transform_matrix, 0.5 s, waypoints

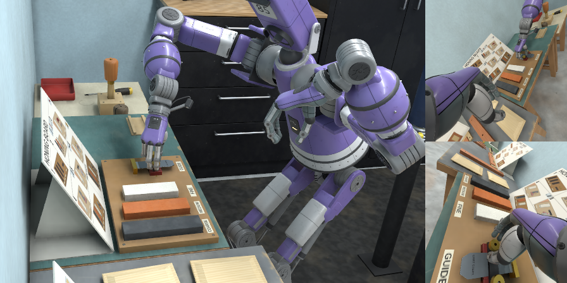R 506 -65 59, -1 -1 -100, 68 74 -1, 33, tips 15 23 125, 23 71 125, 6 71 126, -10 40 66. L 421 382 340, 0 0 -100, -65 76 0, 30, tips 15 -24 124, 21 -69 126, 4 -69 125, -12 -70 122. Base. Camera 1142 1139 834, -51 -73 -45, -85 53 9
right matrix: -0.735 0.678 -0.006 0.506 0.678 0.735 -0.005 -0.065 0.001 -0.008 -1.000 0.059; gripper: 0.033; thumb: 0.015 0.023 0.125; index: 0.023 0.071 0.125; middle: 0.006 0.071 0.126; ring: -0.010 0.040 0.066
left matrix: -0.761 -0.649 0.001 0.421 -0.649 0.761 -0.001 0.382 0.000 -0.001 -1.000 0.340; gripper: 0.030; thumb: 0.015 -0.024 0.124; index: 0.021 -0.069 0.126; middle: 0.004 -0.069 0.125; ring: -0.012 -0.070 0.122
base: 0.000 0.000 0.000

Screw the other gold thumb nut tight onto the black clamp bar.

right matrix: -0.998 0.060 0.005 0.507 0.060 0.998 -0.007 -0.065 -0.005 -0.007 -1.000 0.059; thumb: 0.015 0.022 0.124; middle: 0.006 0.072 0.125
